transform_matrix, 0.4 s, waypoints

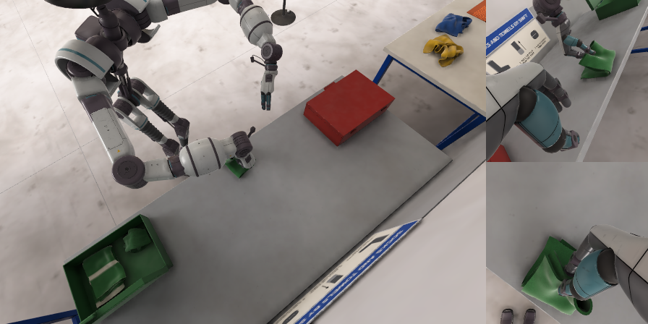R 701 -214 898, -60 29 -74, 67 -32 -67, 0, tips 20 43 155, 29 63 155, 5 61 154. L 752 107 975, 5 -17 -99, -24 96 -17, 48, tips 21 -24 154, 30 -92 155, 6 -93 155. Base. Camera 966 -697 1988, -20 38 -90, 95 32 -7
right matrix: 0.433 0.673 -0.600 0.701 0.901 -0.320 0.292 -0.214 0.005 -0.667 -0.745 0.898; gripper: 0.000; thumb: 0.020 0.043 0.155; index: 0.029 0.063 0.155; middle: 0.005 0.061 0.154
left matrix: -0.970 -0.240 0.046 0.752 -0.244 0.955 -0.166 0.107 -0.005 -0.172 -0.985 0.975; gripper: 0.048; thumb: 0.021 -0.024 0.154; index: 0.030 -0.092 0.155; middle: 0.006 -0.093 0.155
base: 0.000 0.000 0.000

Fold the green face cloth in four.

right matrix: 0.426 0.642 -0.637 0.713 0.905 -0.299 0.304 -0.219 0.005 -0.705 -0.709 0.888; thumb: 0.023 0.068 0.147; index: 0.029 0.050 0.150; middle: 0.007 0.056 0.151
left gripper: 0.049; thumb: 0.021 -0.023 0.154; index: 0.030 -0.093 0.155
